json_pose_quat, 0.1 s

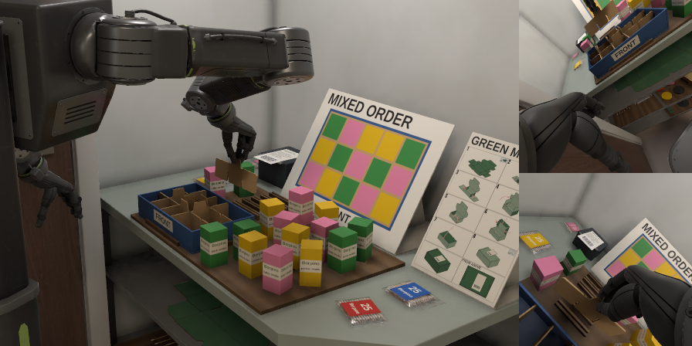R 548 -106 150, 1 1 -100, 95 -30 0, 0, tips 13 33 104, 20 44 105, 5 44 105, -8 34 49, -18 34 44. L 240 156 53, -8 0 -100, -98 21 8, 81, tips 13 10 103, 18 -89 104, 3 -90 105, -11 -90 102, -24 -88 86. Base. Camera -823 -977 678, 81 48 -33, 51 -86 0
{"right": {"position": [0.548, -0.106, 0.150], "rotation": [0.002, -0.806, -0.592, -0.005], "gripper": 0.000, "thumb": [0.013, 0.033, 0.104], "index": [0.020, 0.044, 0.105], "middle": [0.005, 0.044, 0.105], "ring": [-0.008, 0.034, 0.049], "little": [-0.018, 0.034, 0.044]}, "left": {"position": [0.240, 0.156, 0.053], "rotation": [0.030, 0.629, -0.776, -0.026], "gripper": 0.081, "thumb": [0.013, 0.010, 0.103], "index": [0.018, -0.089, 0.104], "middle": [0.003, -0.090, 0.105], "ring": [-0.011, -0.090, 0.102], "little": [-0.024, -0.088, 0.086]}, "base": [0.000, 0.000, 0.000]}

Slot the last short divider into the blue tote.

{"right": {"position": [0.543, -0.108, 0.168], "rotation": [0.007, -0.740, -0.673, -0.009], "thumb": [0.014, 0.044, 0.099], "index": [0.019, 0.040, 0.104], "middle": [0.005, 0.038, 0.102], "ring": [-0.008, 0.035, 0.047], "little": [-0.017, 0.034, 0.044]}}
